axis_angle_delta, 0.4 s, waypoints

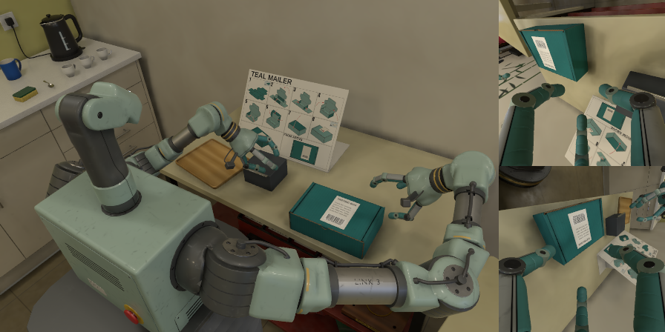R 567 -305 203, 11 70 -71, 66 48 58, 90, tips 0 -53 147, 46 27 146, -46 27 146. L 558 67 176, 32 -58 -74, -36 65 -67, 60, tips 0 38 147, 33 -19 146, -33 -19 147. Base. Camera -213 -499 951, 59 50 -63, 57 -81 -11

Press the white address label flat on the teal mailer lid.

right position: 0.1 -1.0 0.3; rotation: -0.96 0.22 0.16 0.2; gripper: 9.1; thumb: 0.0 0.0 0.0; index: 0.0 0.0 0.0; middle: 0.0 0.0 0.0
left rotation: -0.99 0.01 -0.11 0.1; thumb: 0.0 0.0 0.0; index: 0.0 0.0 0.0; middle: 0.0 0.0 0.0
base: 0.0 0.0 0.0
